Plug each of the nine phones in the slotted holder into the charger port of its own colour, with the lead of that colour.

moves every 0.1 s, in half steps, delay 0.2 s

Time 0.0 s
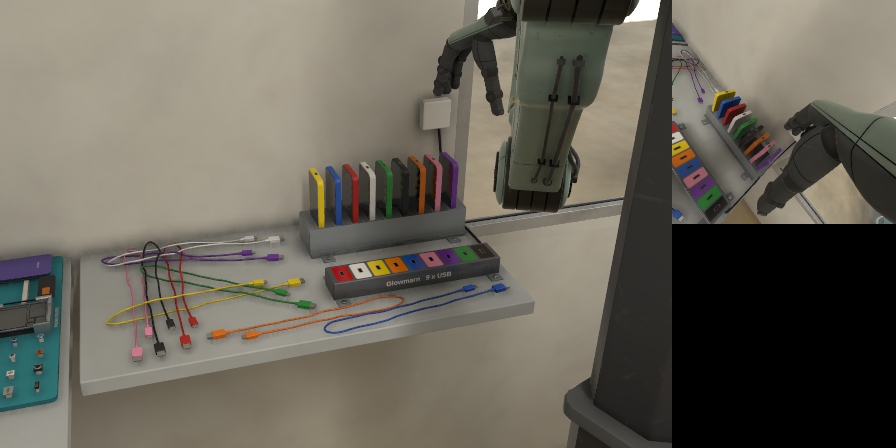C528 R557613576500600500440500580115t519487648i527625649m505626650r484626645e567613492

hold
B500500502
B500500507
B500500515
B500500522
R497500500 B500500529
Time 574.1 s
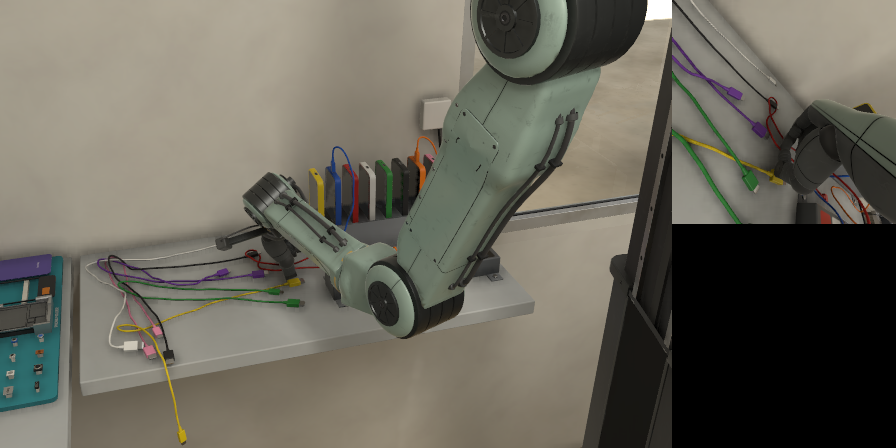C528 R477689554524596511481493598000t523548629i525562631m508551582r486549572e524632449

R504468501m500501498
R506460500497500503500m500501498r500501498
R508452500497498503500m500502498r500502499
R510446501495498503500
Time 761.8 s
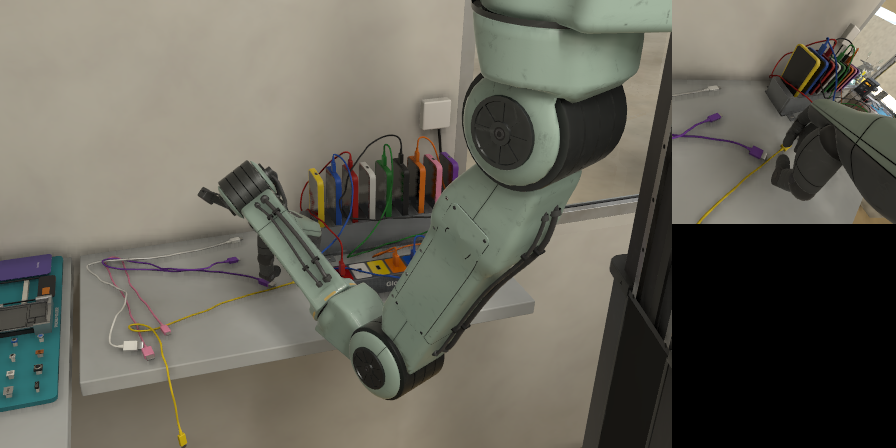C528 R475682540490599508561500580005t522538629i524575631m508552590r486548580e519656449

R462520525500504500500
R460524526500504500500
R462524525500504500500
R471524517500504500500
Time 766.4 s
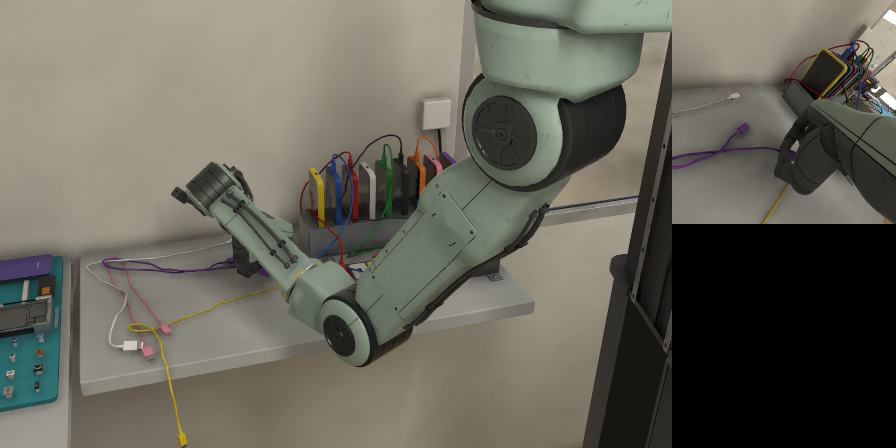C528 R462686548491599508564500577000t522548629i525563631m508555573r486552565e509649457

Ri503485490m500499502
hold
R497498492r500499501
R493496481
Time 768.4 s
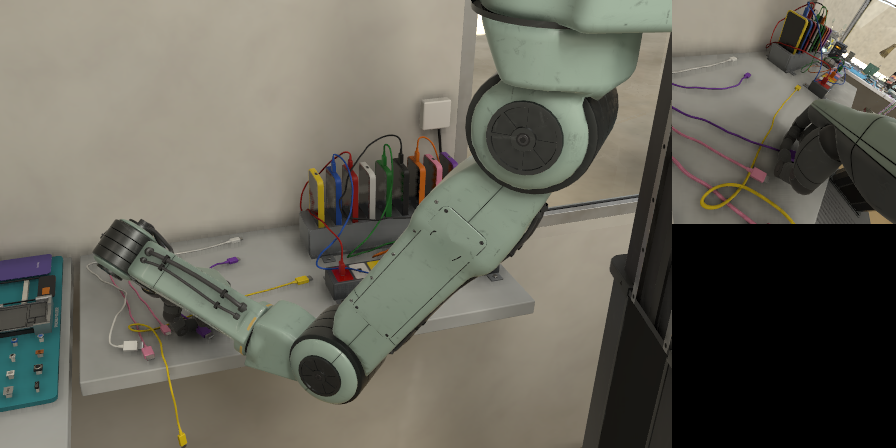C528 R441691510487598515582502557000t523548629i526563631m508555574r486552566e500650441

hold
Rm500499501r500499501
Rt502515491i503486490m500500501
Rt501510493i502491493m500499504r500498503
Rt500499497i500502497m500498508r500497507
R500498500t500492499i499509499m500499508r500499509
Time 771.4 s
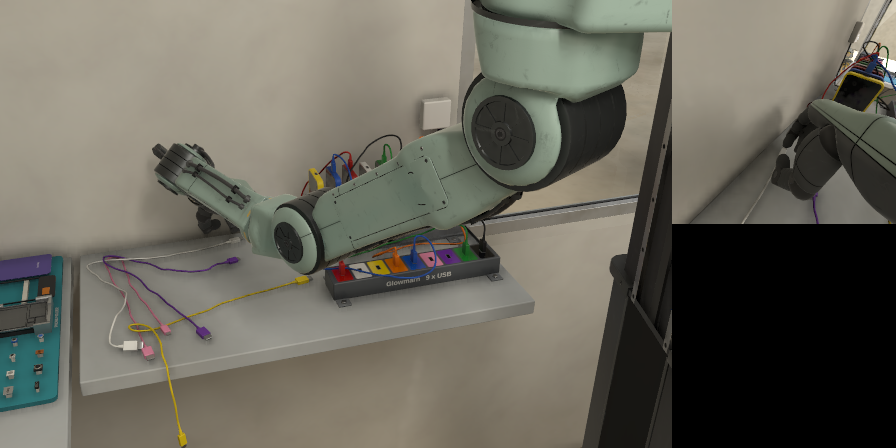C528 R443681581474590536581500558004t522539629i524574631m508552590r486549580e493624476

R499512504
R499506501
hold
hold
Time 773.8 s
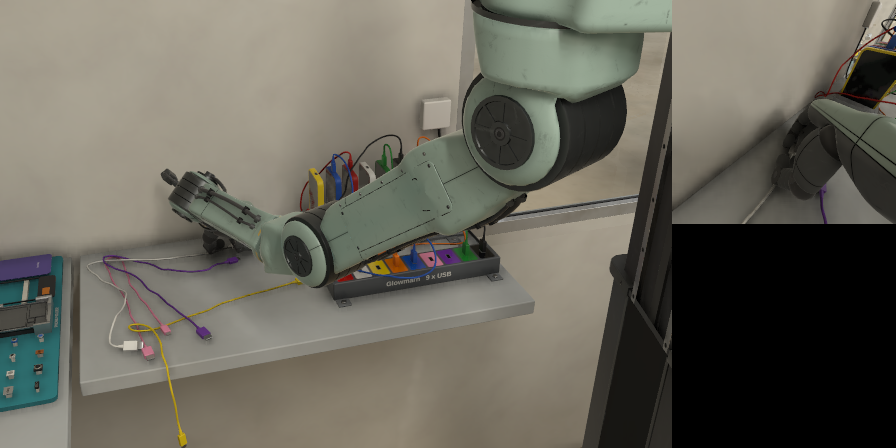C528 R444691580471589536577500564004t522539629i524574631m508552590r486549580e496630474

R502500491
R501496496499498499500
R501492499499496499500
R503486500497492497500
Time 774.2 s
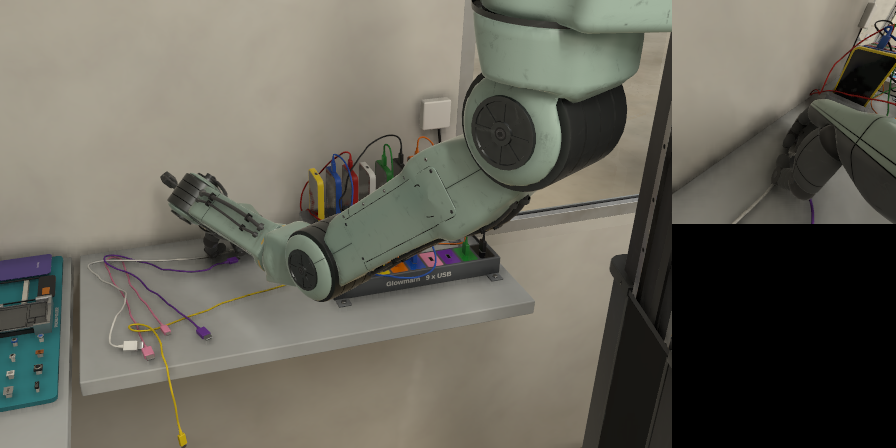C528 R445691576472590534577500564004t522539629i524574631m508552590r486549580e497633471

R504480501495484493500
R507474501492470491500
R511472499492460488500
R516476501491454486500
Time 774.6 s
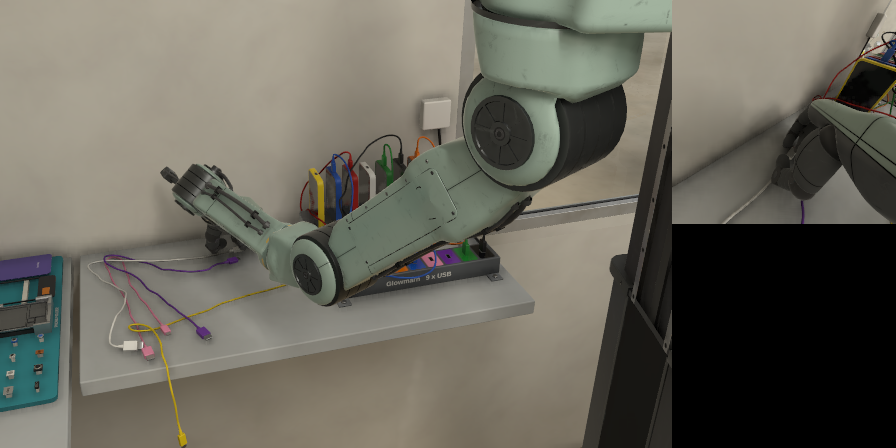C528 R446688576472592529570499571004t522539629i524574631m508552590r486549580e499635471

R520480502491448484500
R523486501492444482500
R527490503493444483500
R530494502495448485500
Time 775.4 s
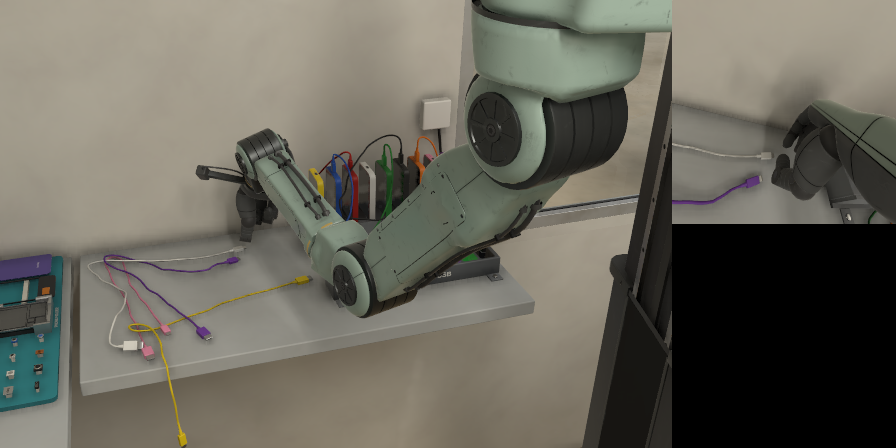C528 R456682576485599501502499600004t522539629i524573631m508552590r486549580e512641472

R503502500501496499500
hold
R500498500
hold
R494504498497500500500i500499500
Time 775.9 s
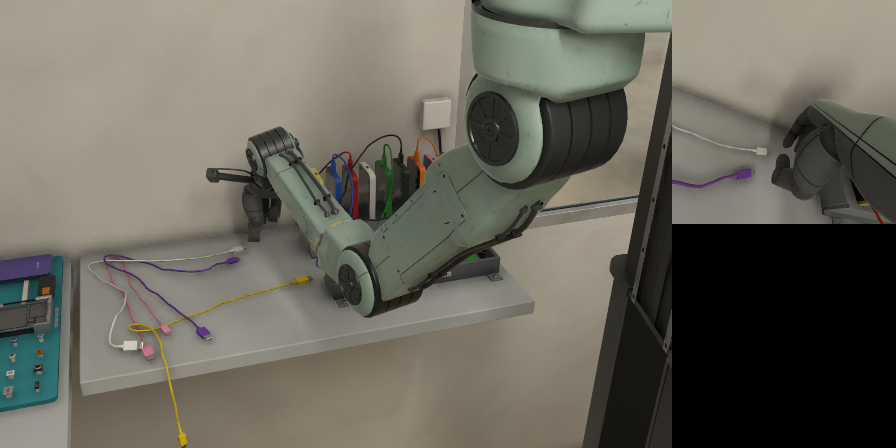C528 R458682576488599500494499600004t522539629i524573631m508552590r486549580e514641473

R480510496496502499500t500504498i500496498m500500498r500500499
R466518494494504500500t500501500i500499500m500501500r500499500
R453526493492504500500t500504498i500496498m500500498r500500498
R454530491490504499500t500499501i500501501m500500501r500500501
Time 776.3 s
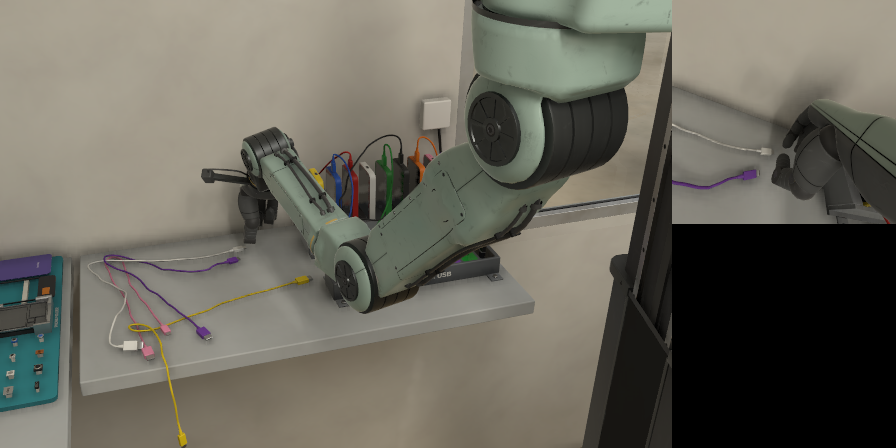C528 R455684575488599498495502600002t522541628i524572630m508552589r486549579e513640474

R463528494493504499500
R479524497496504499500
R493518499
R500512500
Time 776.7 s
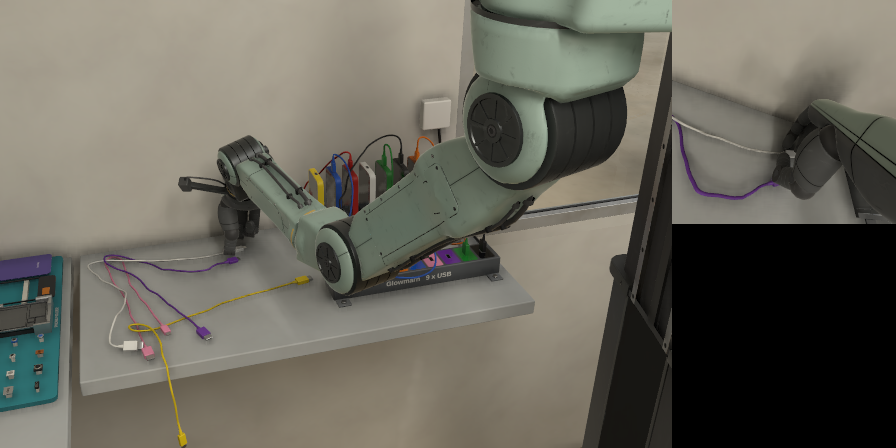C528 R446690573488599491498508600002t522541628i524572630m508552589r486549580e507635477

hold
hold
Rt500502500i500499501
Rt500505500i500496501
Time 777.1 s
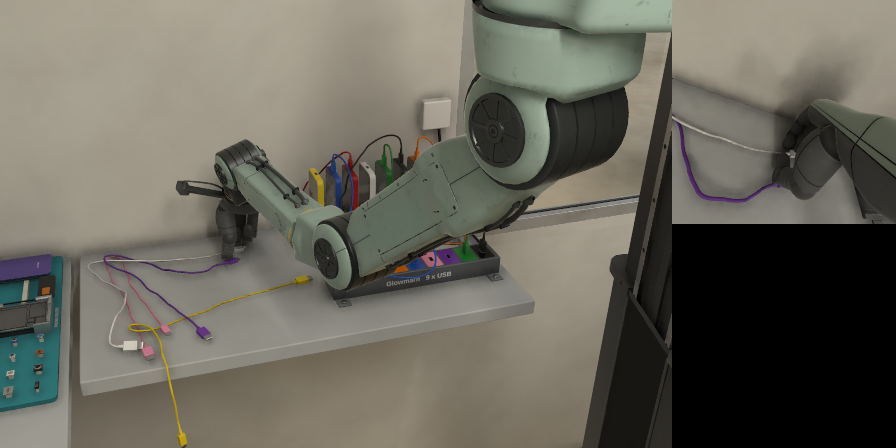C528 R446692574488599492498508600002t522541629i524572630m508552589r486549580e506633477

hold
Rt500504500i500496501
Rt500504500i501496500
Ri501496500
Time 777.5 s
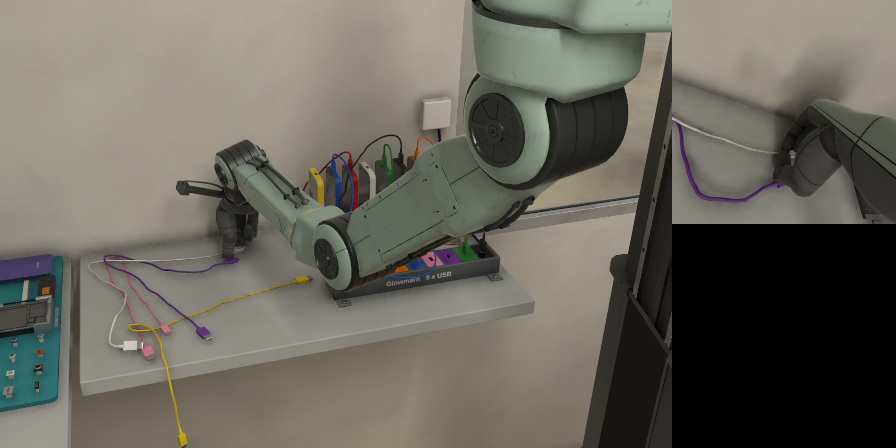C528 R446692574488599492498508600000t522545629i525568630m508552589r486549580e506634477

Rt500504500i501496500
Rt500504500i500496500
Rt500504500i500496500
Rt500505497i500495498r500500499
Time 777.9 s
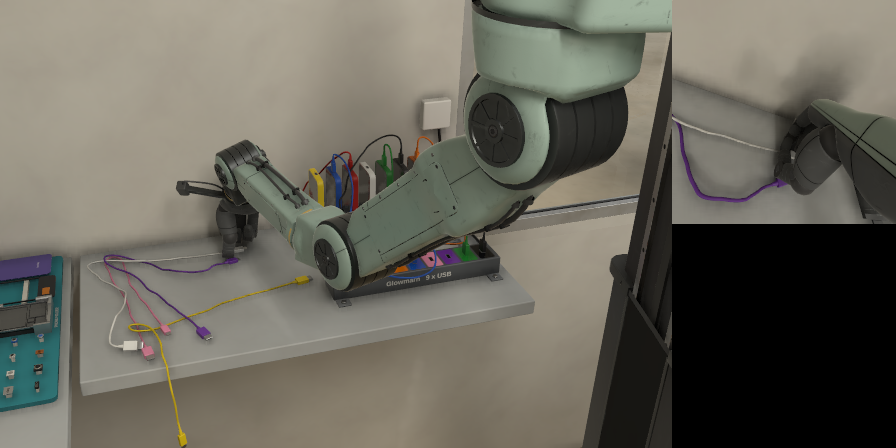C528 R446692574488599492498508600000t523548629i526564631m508552589r486549580e506634477

Rt502517489i503484490m500500497r500500497
Rt505527480i506475481m500500496r500500496
Rt506530477i507473478
Rm500500496r500500497
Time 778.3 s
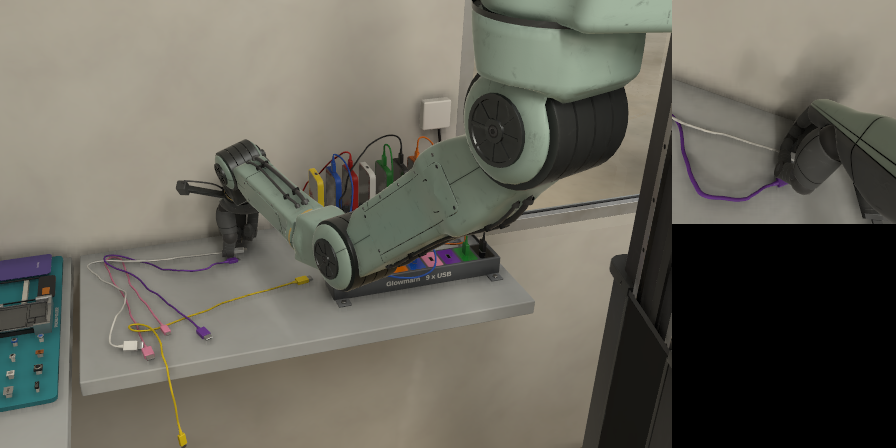C528 R446692574488599492498508600000t523548629i525563631m508552588r486549578e506633477

Rm500500496r500500497
R500498500m500500496r500500497
R501488499m500500496r500501497
R500474500t505530477m500500496r500501497
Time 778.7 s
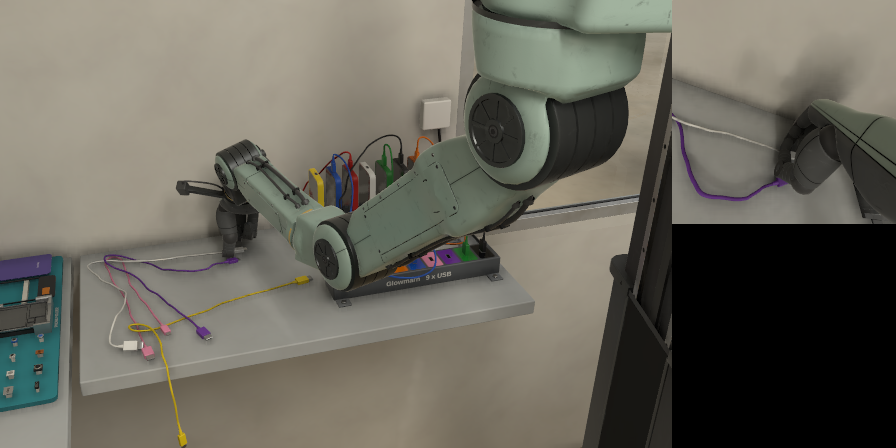C528 R446692573488599491498508600000t523549629i525563630m508552583r486549574e506634477

R500468500t505529478i506474479r500501497
R500478500t504526482i505477483m500500497r500501497
Rt503522485i504480486m500500497r500501497
Rt502518488i503484489m500500497r500501497
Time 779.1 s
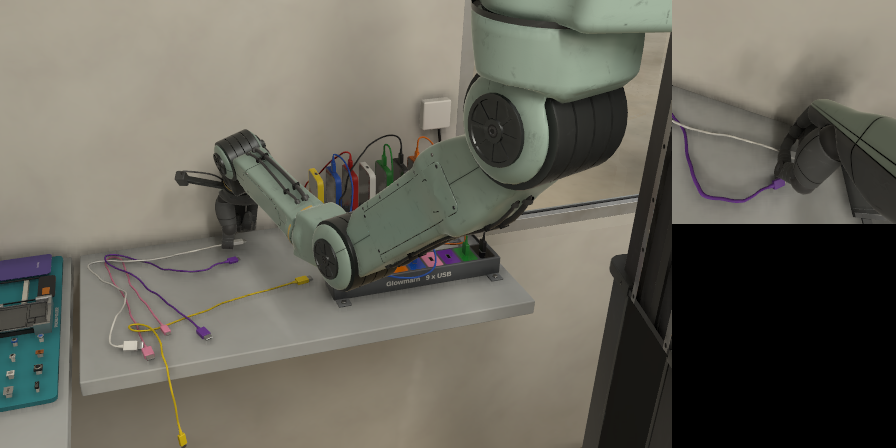C528 R446686574488599492498508600000t523549630i525563631m508552578r486550571e506634477

Rt502516490i503486491m500501497r500501497
Rm500502499r500501498
hold
Rr500501500
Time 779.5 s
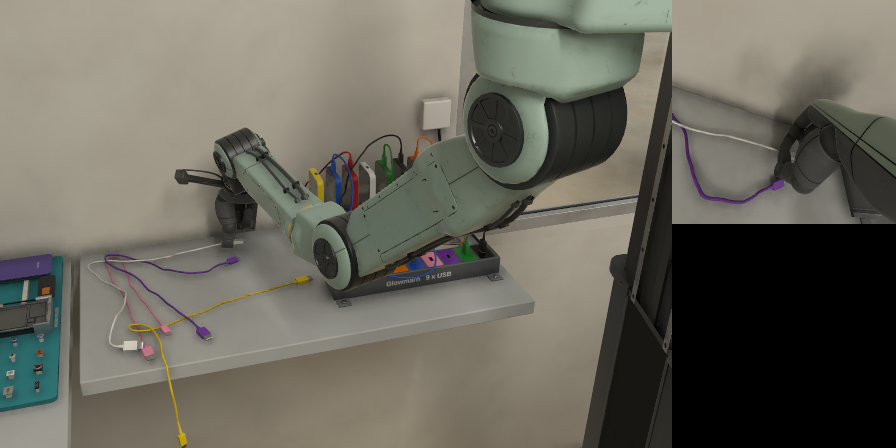C528 R446687574488599491498509600000t523549630i525563631m508553575r486551567e506633477

Rr500500501
hold
hold
R498488496503502500500
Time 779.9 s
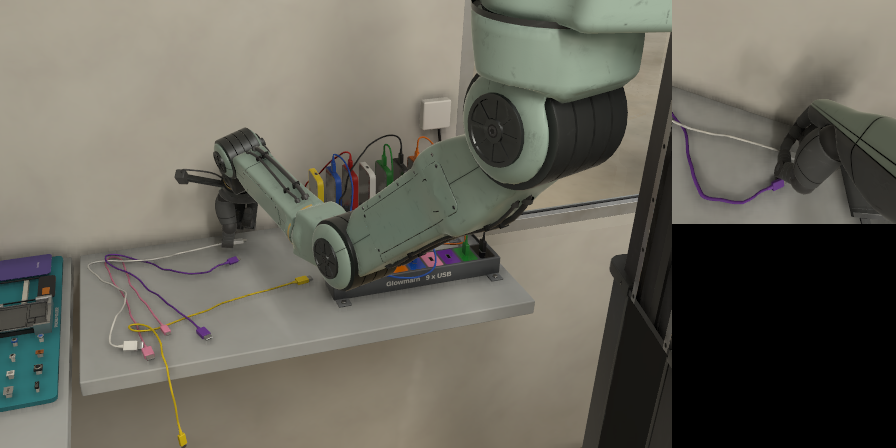C528 R446686574488599491498509600000t523549630i525563631m508554575r486552567e506633477

R497474492506504500500m500500501
R495458485508514500500
R493448475510526501500
R488444460508538500500t503519488i504483489
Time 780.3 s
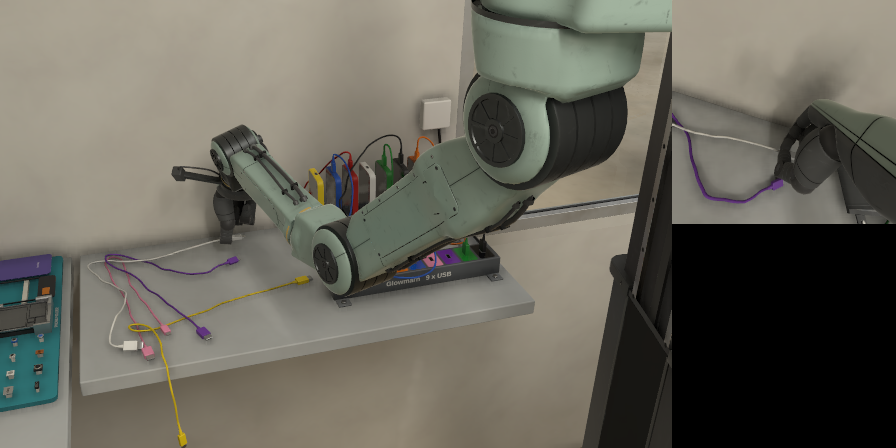C528 R445683572488599495501506600000t523549630i525563631m508554575r486552567e506635476

R486448447504550498500t503522485i504480486
R482462436501560499500t504525483i505478484
R483482432500566497500t505527480i506476481
R485502430500568497500t505530477i506474478
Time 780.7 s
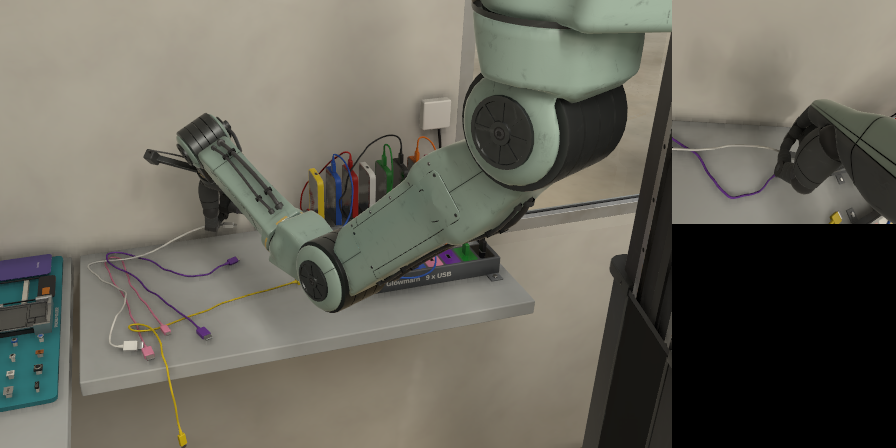C528 R443671563487599504533500594000t523549630i525563631m508554576r486552567e501637470

R485518430499568499500t506531476i507472477
R485532436499566499500
R485542444499560499500
R487548454499550499500
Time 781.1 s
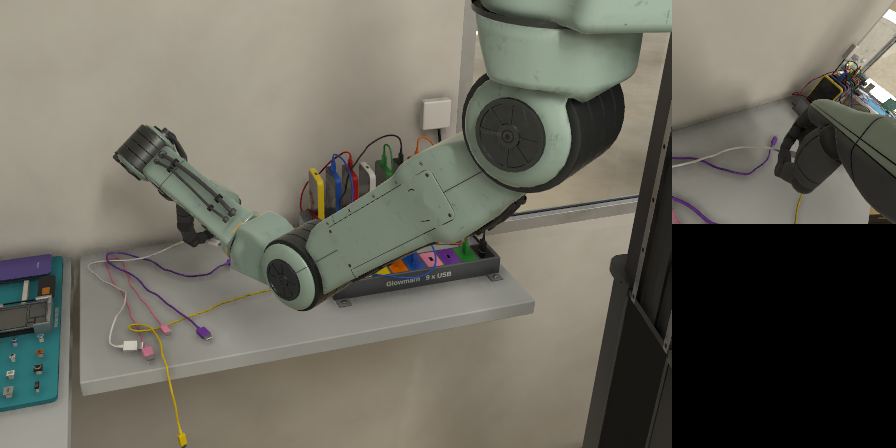C528 R439673548491599510575500566000t523549630i525563631m508554576r486552567e491632465

R489550464499540499500
R493546475497528500500
R496540483497520500500
R497534489497514500500
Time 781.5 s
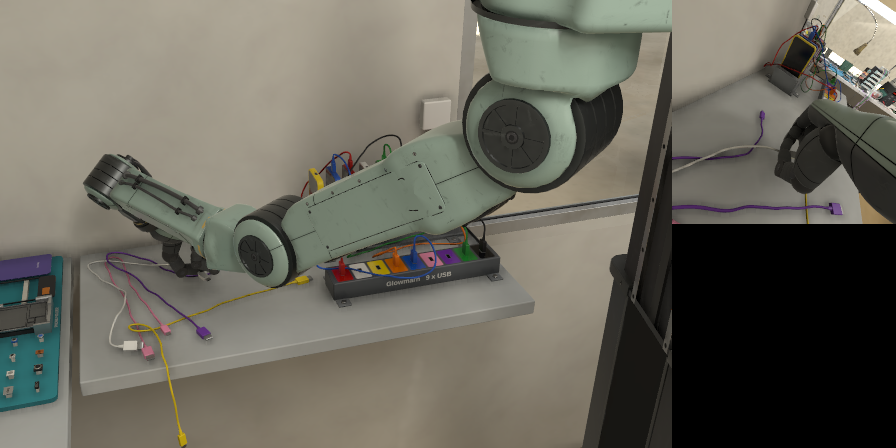C528 R437684539496599513594500535000t523549630i525563631m508554576r486552567e482624465

R498528493500508500500
R498518496500504500500
R499508499t505529477i506473478
R500502500t505526481i506476482m500500499r500500499
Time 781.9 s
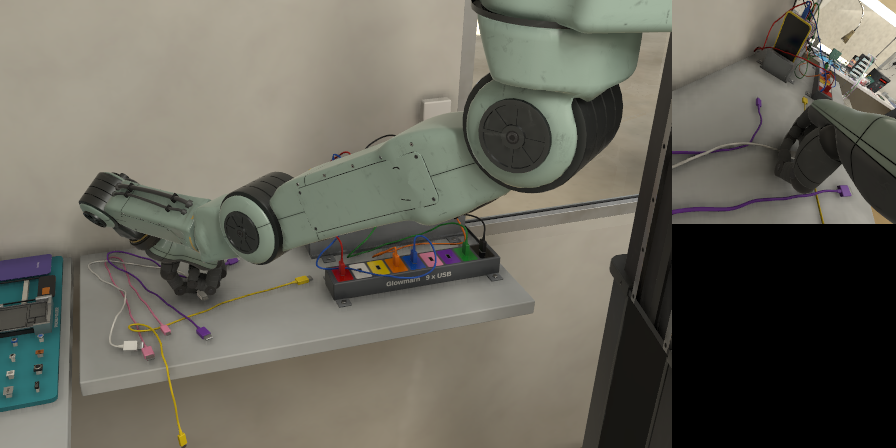C528 R437691537497599512597500526000t523549630i525563631m508554576r486552567e477616468

Rt504522484i505480485m500500498r500501498
Rt503519488i504483489
Rt502516490i503485491
Rr500500501
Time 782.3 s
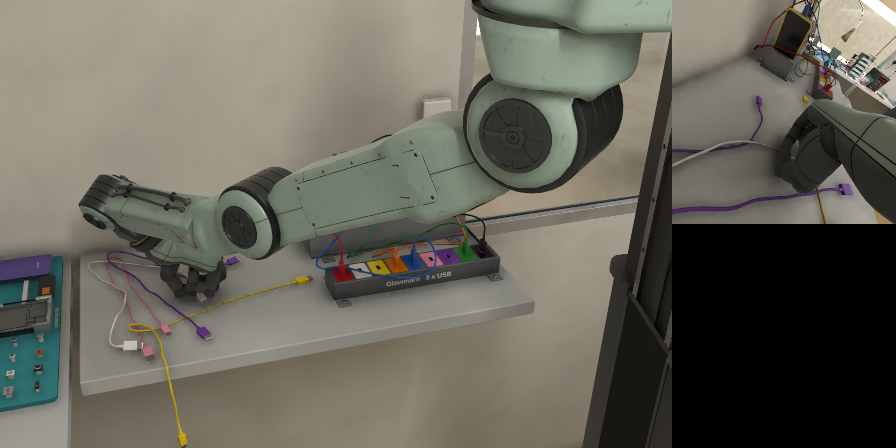C528 R436692537497599512597500526000t522549630i525563631m508554575r486552566e477615468

Rt502517489i503485490m500500501
Ri503485490
Rt501511492i502491493m500499504r500498503
Rt500499496i500502497m500499507r500496508
Rt499491498i498510499m500497510r500497511
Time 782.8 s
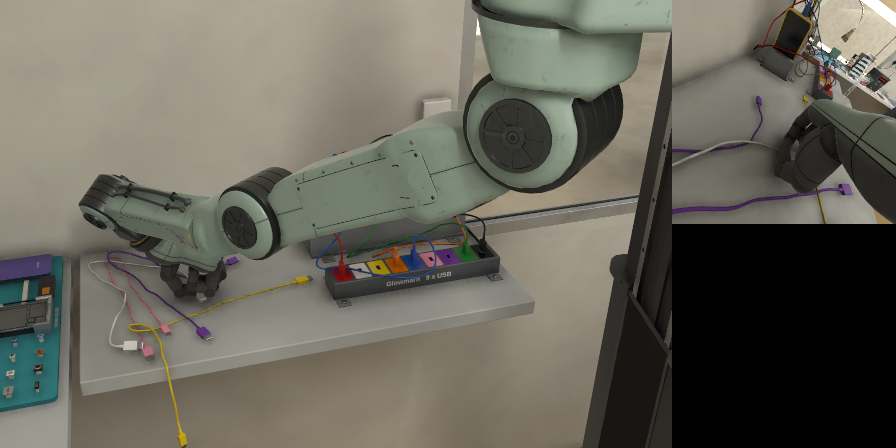C528 R436691537497599512597500526000t523549630i526563631m508554575r486552567e477615468

R500498500t499489499i497511500m500500508r500498510
R500494500i497510501m500500508
R501492499t500496501i499504501
R501488499501496501500
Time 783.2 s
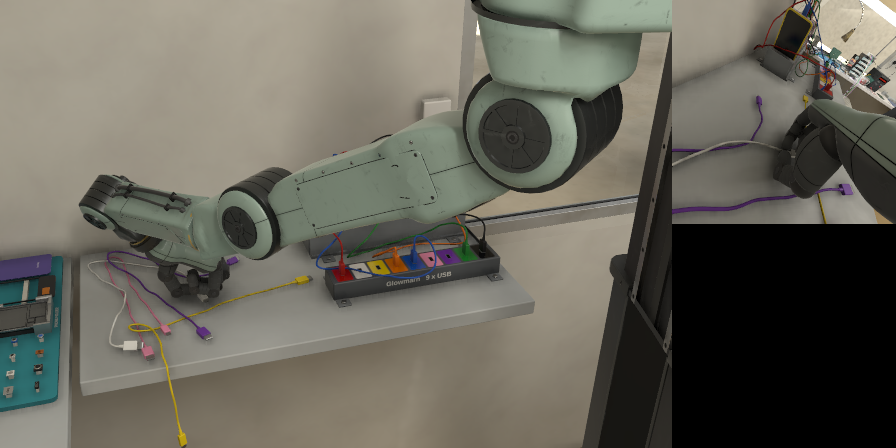C528 R436691537497599512597500526000t522542628i525571630m508552584r486549577e477615468

R501482499500492500500i500499500
R500476497500484500500
R501472496500474500500
R504474493500468500500
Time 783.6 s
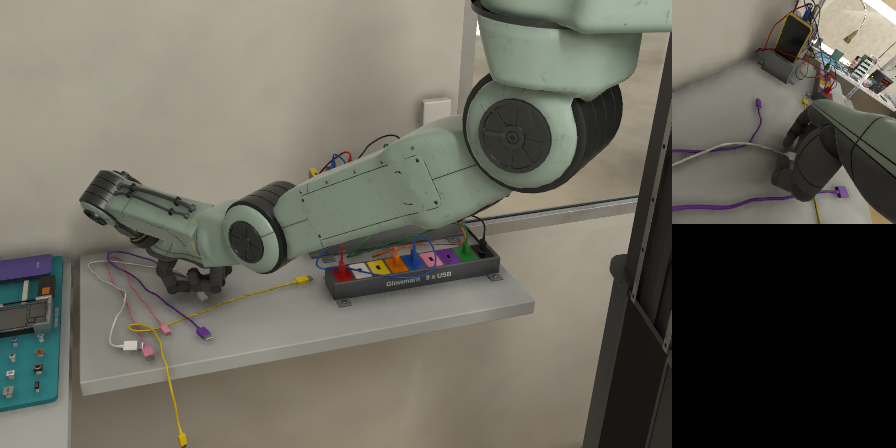C528 R437689537496599512596500529006t522538629i524575631m508553589r486548579e479620466

R504476493500462500500
R505478491501458499500
R505482488501450499500
R503484487500444500500
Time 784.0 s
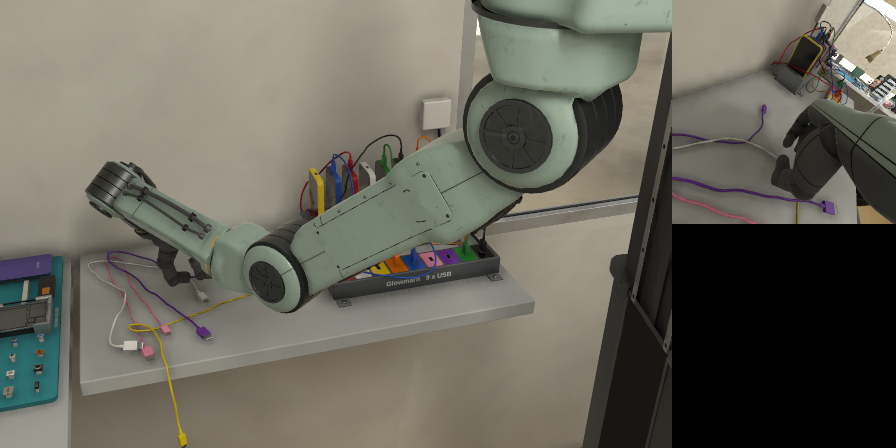C528 R437683535493599510586501551006t522538629i524574630m508553589r486548579e486632460

R505488486500440500500
R505490486500436500500
R503490484500434500500
R503490484501432501500
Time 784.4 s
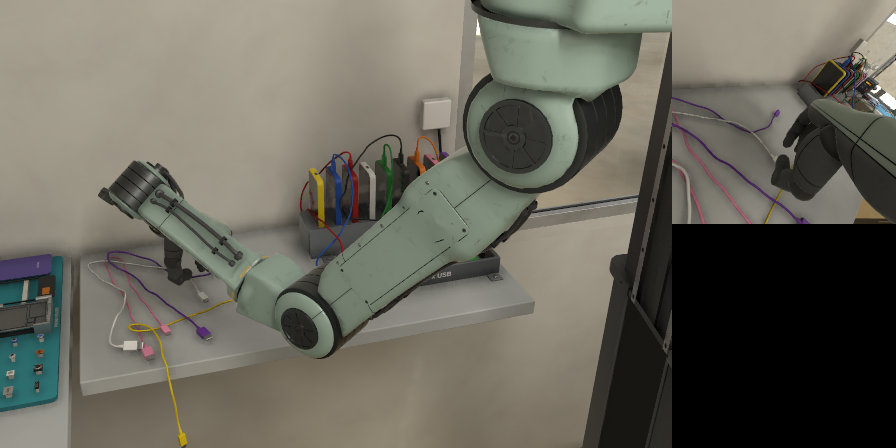C528 R438679532490599507558500582006t522538629i524574630m508553589r486548579e497644452

R503494484501432501500
R503496484500432500500
R502496486500434500500
R501500484499434501500
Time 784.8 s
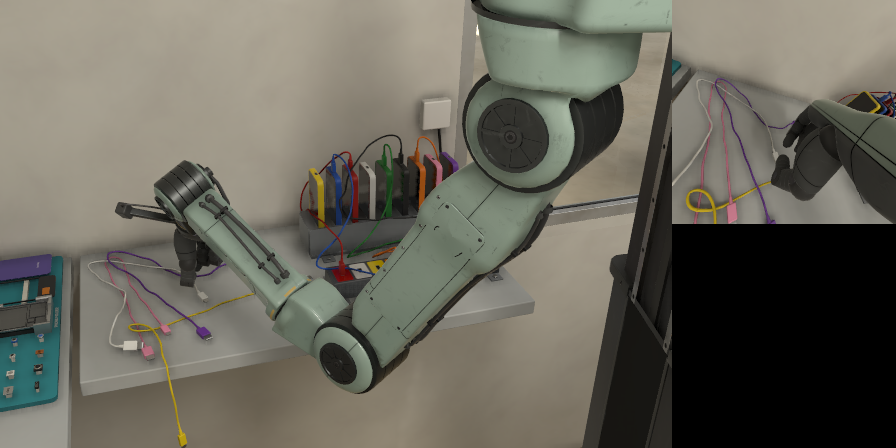C528 R438677529488599502509500600006t522538629i524574630m508553589r486548579e509653447

R501502484499432501500
R501502484499432501500
R501502484500434500500
R501504484500434500500
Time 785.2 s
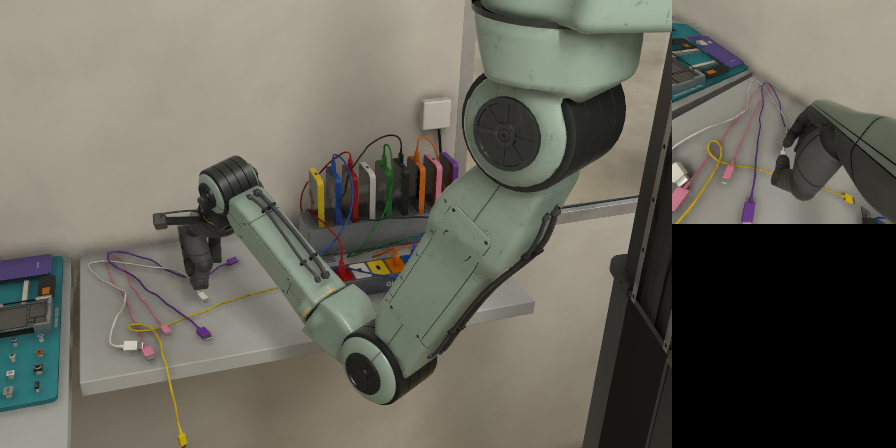C528 R438676525489599495458500591006t522538629i524574630m508553589r486548579e517656447

R501504484497432500500
R501506484497432500500
R501508484497432500500
R502510483497432500500
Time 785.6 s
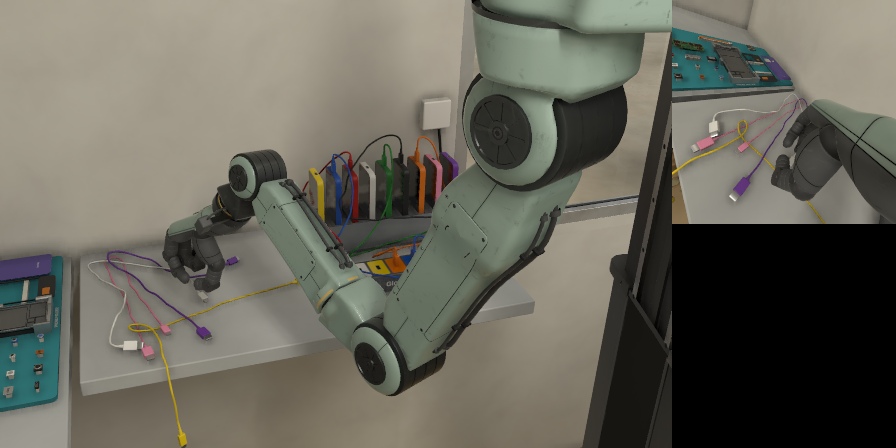C528 R439677521493599491419500558006t522538629i524574630m508553589r486548579e519655451

R502510483499432499500
R500512482499434499500
R500512482497434500500
R502512483497436500500
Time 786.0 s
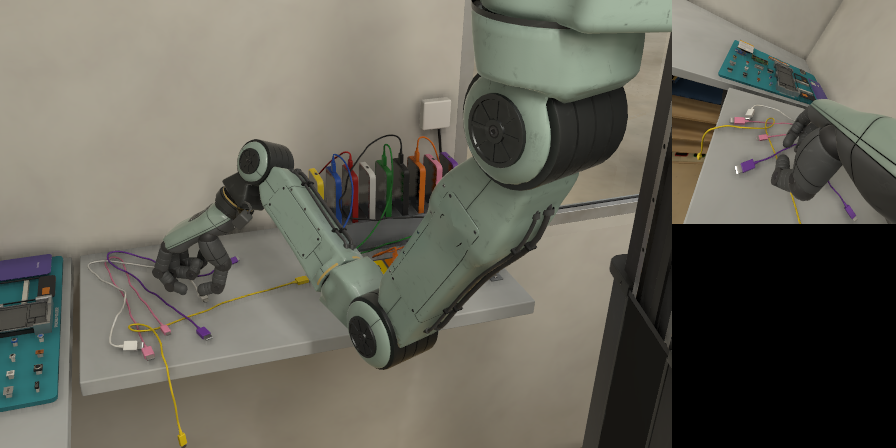C528 R439679517499599489400500509006t522538629i524574630m508553589r486548579e517651459

R502510486499446499500
R501508487499456499500
R500504492500468500500
R500502494500480500500
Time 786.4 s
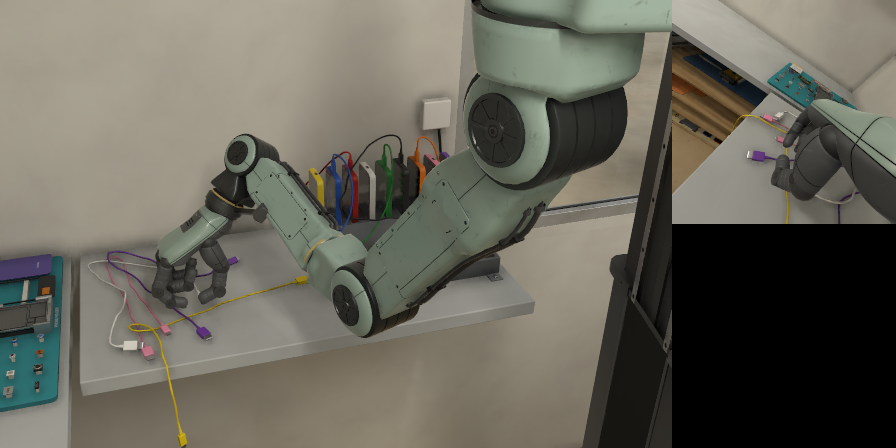C528 R439682513504599489407500463006t522538629i524574630m508553589r486548579e512644467

R501502496500490500500
hold
hold
R500514497499496499500
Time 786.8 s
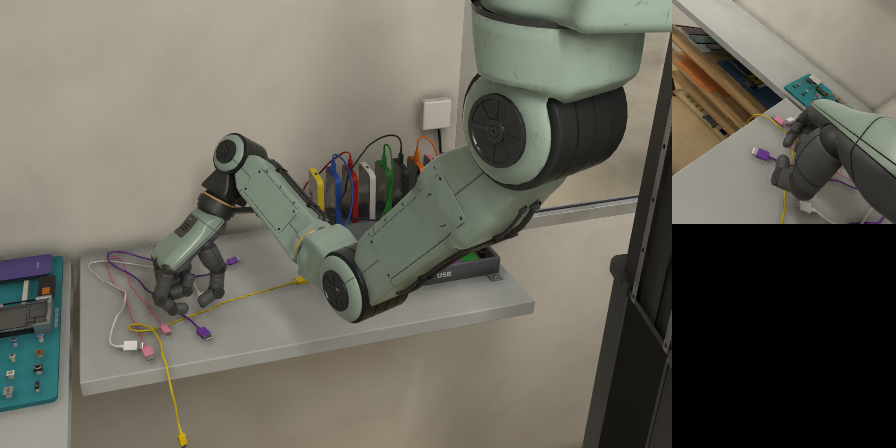C528 R440682512506599490415500447006t522538629i524574630m508553589r486548579e509641470

R501528496500494500500
R501538496500494500500
R502540494500494500500
R501530496500496500500
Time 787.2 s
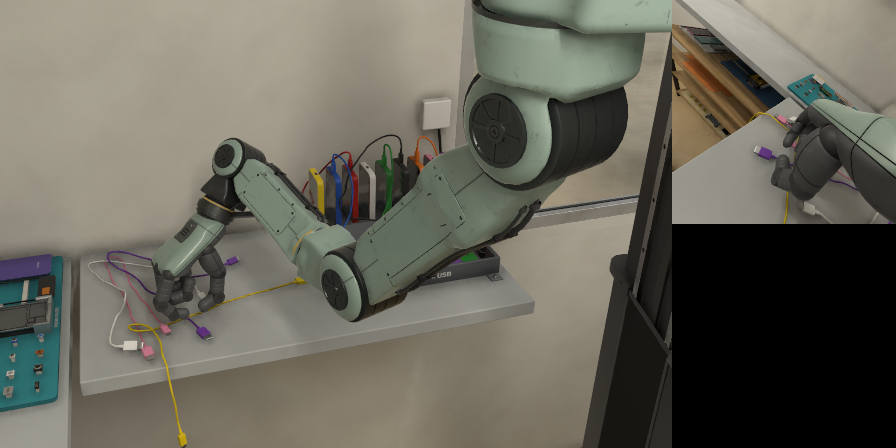C528 R440685511506599490417500445006t522538629i524574630m508553589r486548579e509641470

R503518497
R501508499
hold
hold
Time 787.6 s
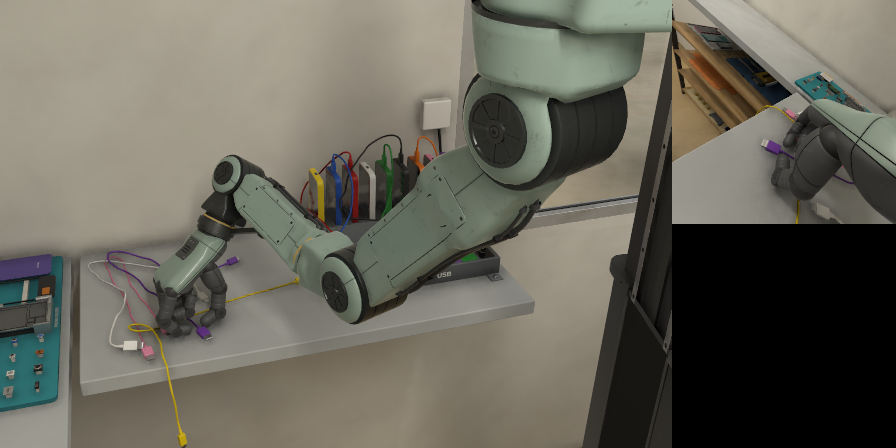C528 R440692510507599490418500442006t522538628i524574630m508553589r486548579e509641469

Rt500502500i500497500
Rt500503501i500496501
Ri500496501
Rt500503501i501496501
Rt500503500i501495500
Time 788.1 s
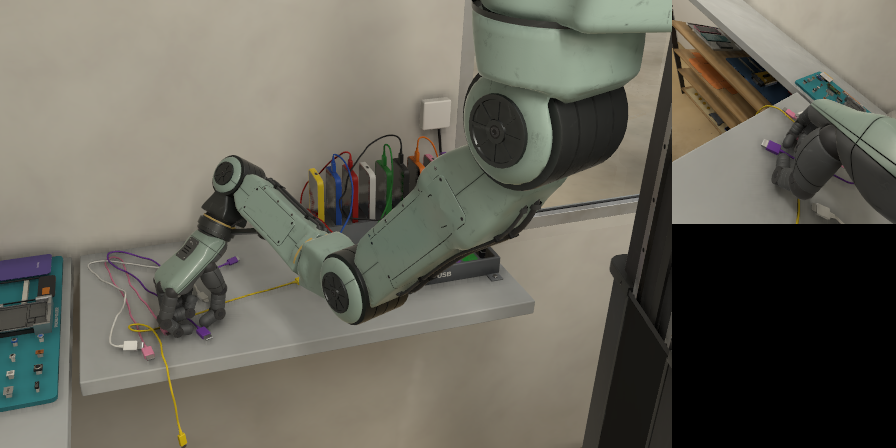C528 R440692510507599490418499442002t522541628i524571630m508553589r486548579e509641469

Rt500503500i501495500
Rt500503500i500495500
Rt500503500i500496500
Rt500503500i500496500
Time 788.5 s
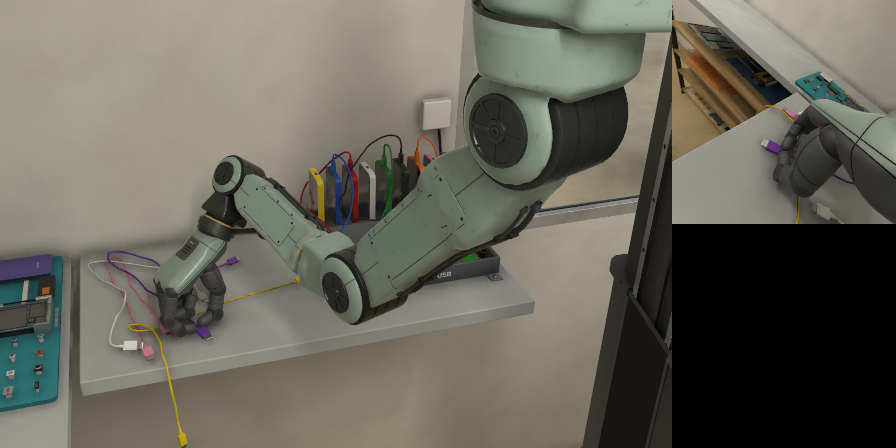C528 R440692510507599490418499442000t522544628i525566630m508553589r486548579e509641469

Rt500503501i501496500
Rt500504500i501496499
Ri501496499
Rt501505497i501494497
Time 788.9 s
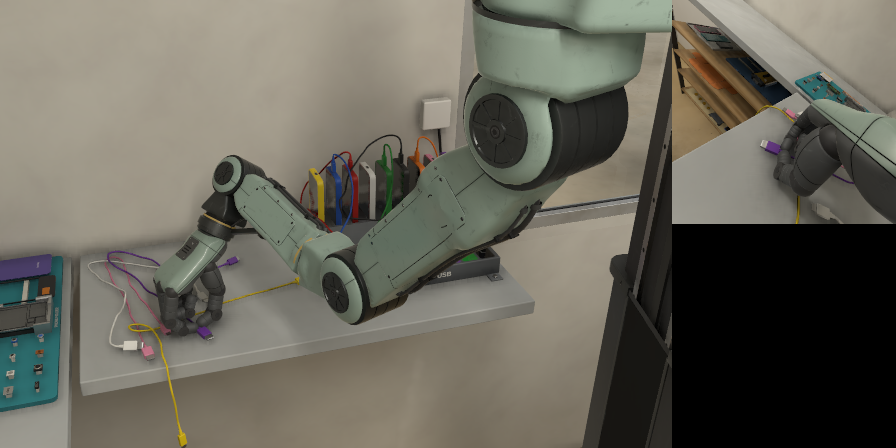C528 R440692510506599490418499442000t523546629i525563631m508553589r486548579e509641469

Rt502517490i503484489m500500497r500501497
Rt504527482i505475480m500500496r500500496
Rt505529479i506473477
Rt505528480m500500496r500500497
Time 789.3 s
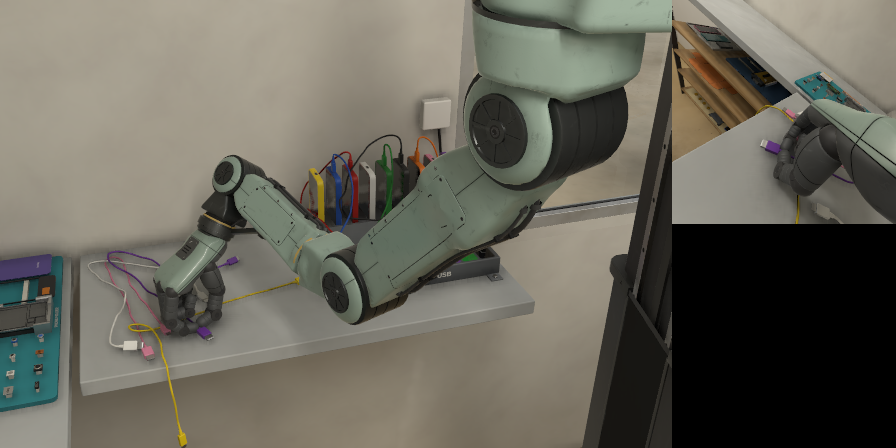C528 R440692510507599490418499442000t523548628i526561630m508553588r486549578e509641469

Rm500500496r500500497
Rr500501497
Rm500500496r500501497
Rm500500496r500501497
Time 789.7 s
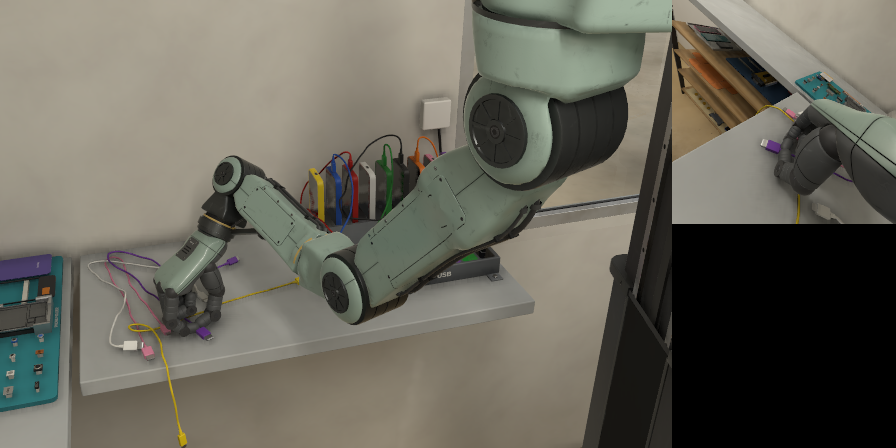C528 R440692510507599490418499442000t523549628i526562630m508553583r486549574e509641469

Rr500501497
Rm500500497r500501497
Rm500501497r500501497
R500498500r500501498
